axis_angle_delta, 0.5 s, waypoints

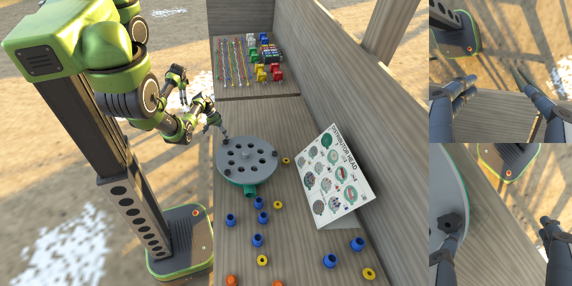R 380 211 941, 1 2 -100, -71 71 1, 126, tips 0 -79 144, 12 74 147, -12 74 147. L 264 491 1037, 0 0 -100, 22 98 -1, 79, tips 0 49 145, 12 -47 147, -12 -48 147. Base. Camera 178 -750 1888, 14 68 -72, 96 -27 -7

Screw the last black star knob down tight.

right position: 0.5 -1.7 0.0; rotation: -0.50 -0.05 -0.86 0.9; thumb: 0.0 -0.1 0.0; index: 0.0 0.0 -0.1; middle: 0.0 0.0 0.0
left position: 0.0 0.0 0.0; gripper: 8.0; thumb: 0.0 0.0 0.0; index: 0.0 0.0 0.0; middle: 0.0 0.0 0.0
base: 0.0 0.0 0.0
